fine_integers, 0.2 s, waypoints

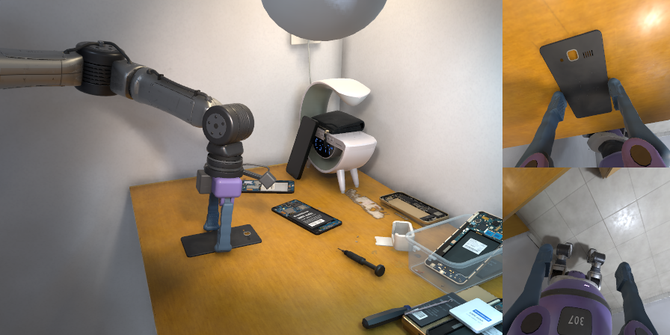R 443 37 226, 0 0 -100, 0 -100 0, 100. L 413 526 17, -11 -11 -99, 71 -71 0, 69. Camera 786 -67 407, -42 84 -35, 90 44 -3
44316,3714,22595,-31407,-6,0,10000,41308,52619,1691,28384,11792,-2215,6883

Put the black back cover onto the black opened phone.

44342,3743,22587,-31409,3,9,10000,41328,52657,1968,28378,11781,-2245,6602
